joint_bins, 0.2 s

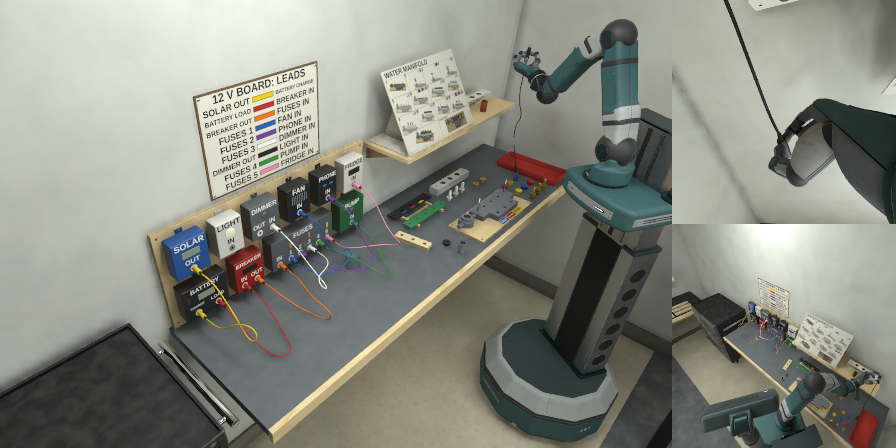R joints 89 16 128 -78 -120, 30 -580 1416, -51 -60 61, 70 -71 -11, 3, tips 20 34 106, 18 58 107, 6 46 62. Torso joints 777. Base. Camera 1297 1118 1951, -22 -79 -57, -96 27 0

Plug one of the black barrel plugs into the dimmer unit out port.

127 116 125 143 128 0 128 128 128 128 128 128 128 128 128 128 128 128 128
